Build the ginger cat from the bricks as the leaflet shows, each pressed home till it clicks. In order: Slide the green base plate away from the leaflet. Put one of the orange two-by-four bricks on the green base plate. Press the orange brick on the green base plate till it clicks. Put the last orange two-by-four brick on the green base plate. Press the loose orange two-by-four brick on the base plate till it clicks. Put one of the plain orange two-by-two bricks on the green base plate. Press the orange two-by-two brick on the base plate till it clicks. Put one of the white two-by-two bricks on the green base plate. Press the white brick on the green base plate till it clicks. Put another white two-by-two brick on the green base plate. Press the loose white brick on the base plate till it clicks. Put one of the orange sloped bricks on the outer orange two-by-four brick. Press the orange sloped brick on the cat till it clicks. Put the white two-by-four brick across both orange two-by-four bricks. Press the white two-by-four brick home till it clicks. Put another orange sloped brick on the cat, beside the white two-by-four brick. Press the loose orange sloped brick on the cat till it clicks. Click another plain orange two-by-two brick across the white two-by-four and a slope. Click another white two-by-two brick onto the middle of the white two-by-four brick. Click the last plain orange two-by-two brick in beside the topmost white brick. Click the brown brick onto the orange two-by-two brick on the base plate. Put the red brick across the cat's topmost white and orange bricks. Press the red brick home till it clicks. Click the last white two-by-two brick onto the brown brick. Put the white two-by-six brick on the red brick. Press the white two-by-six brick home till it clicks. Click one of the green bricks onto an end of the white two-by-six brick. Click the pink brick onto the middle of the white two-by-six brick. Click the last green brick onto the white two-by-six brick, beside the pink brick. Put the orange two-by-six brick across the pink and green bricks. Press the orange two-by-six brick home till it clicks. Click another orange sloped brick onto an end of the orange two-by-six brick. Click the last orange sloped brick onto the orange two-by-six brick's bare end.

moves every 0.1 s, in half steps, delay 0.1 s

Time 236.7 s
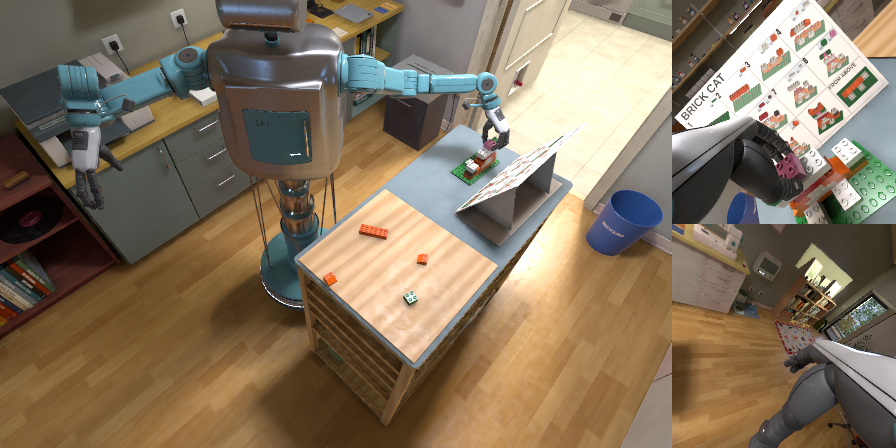C553 R367663402500600500492500400096t515488623i521606624m504606625e332661468 L640742524500600500434500575028t515476625i524435626m506433625e556696549

hold
L500504500
L500506498
hold
L502504500
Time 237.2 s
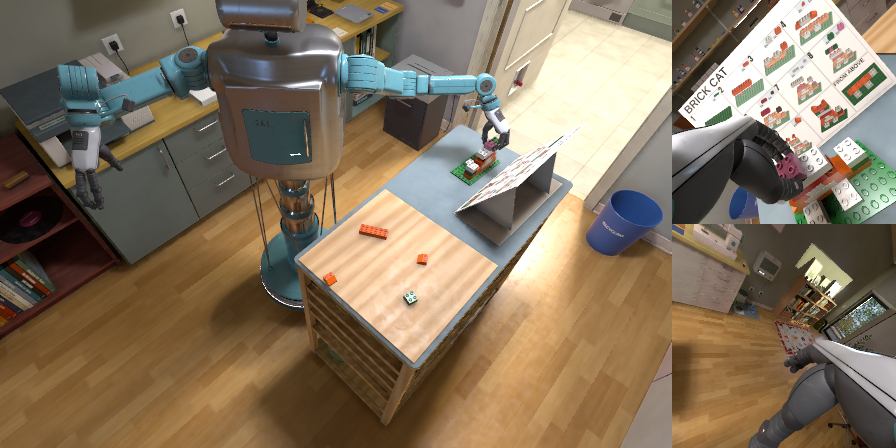C553 R367663402500600500492500400096t515488623i521606624m504606625e332661468 L640743524500600500431500572028t515476625i524435626m506433625e555696549

L502506500
L500508500
hold
hold
L500508500t502487497i499508498m500504498
L500510500t503479494i498512497m500508497
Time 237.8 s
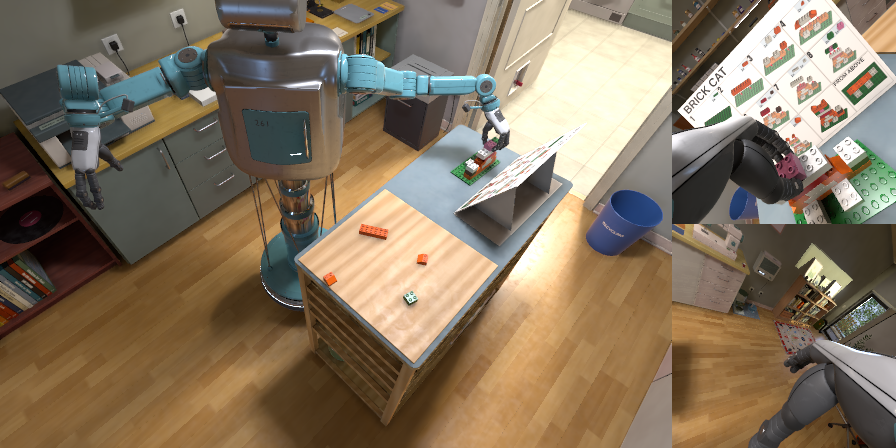C553 R367663402500600500492500400096t515488623i521606624m504606625e332661468 L641743524500600500431500572028t515476625i524435626m506434625e556697548

L500514500t504470490i497516495m500512495
L500516500
L500520500
L500522502i498516495
L500520502
